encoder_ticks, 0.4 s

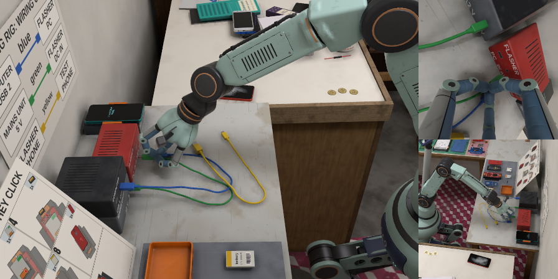R joints 15 11 100 29 23 25, 611 -115 828, 58 -1 -81, 39 -87 29, 1, tips 0 -7 132, 8 5 129, -7 6 133. Torso joints 35. Camera 497 613 1535, -1 -74 -67, -100 7 -5
2215,2172,3190,2374,2306,2327,1,0,-7,132,8,5,129,-7,6,133,35

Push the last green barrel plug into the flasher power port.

2214,2190,3154,2349,2333,2348,0,0,-3,129,7,4,129,-2,0,128,35
